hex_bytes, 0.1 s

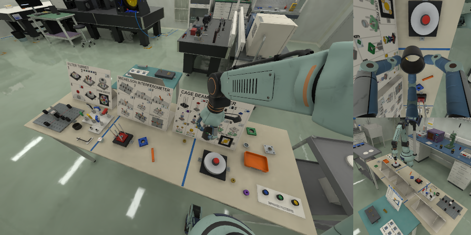R 142 462 297, 1 100 0, -75 1 -66, 42, tips 0 -32 146, 29 17 147, -19 11 147. Base. Camera 699, 0 78 63, 100 0 0

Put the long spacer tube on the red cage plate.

800800800800800800CE38008008008008008008008008007F6862800
